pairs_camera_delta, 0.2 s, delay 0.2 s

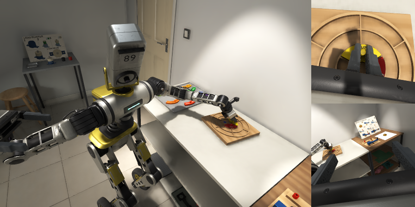R -330 75 477, 100 7 7, 2 53 -85, 110. L 533 110 1179, 60 60 53, 17 55 -82, 11. Base. Camera 786, 3 -83 -55

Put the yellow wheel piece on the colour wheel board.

R: position x=+0 y=+0 z=+0 | L: position x=+0 y=+1 z=+1 rotation rx=+0.5 ry=-0.7 rz=+0.2 grip=+29 | base forward=+0 left=+0 turn_left=+0.0
